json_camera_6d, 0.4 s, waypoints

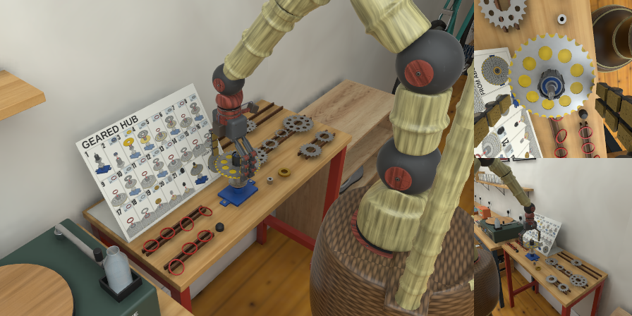R -18 24 1299, 1 80 60, 64 46 -62, 132. Base. Camera 919, -1 -80 -60
{"arm": {"position": [-0.018, 0.024, 1.299], "rotation": [0.769, -0.390, 0.507, 0.639, 0.456, -0.620], "gripper": 0.132}, "base": [0.000, 0.000, 0.000]}

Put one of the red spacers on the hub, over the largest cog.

{"arm": {"position": [-0.020, -0.037, 1.250], "rotation": [0.777, -0.382, 0.500, 0.629, 0.456, -0.630], "gripper": 0.132}, "base": [0.000, 0.000, 0.000]}
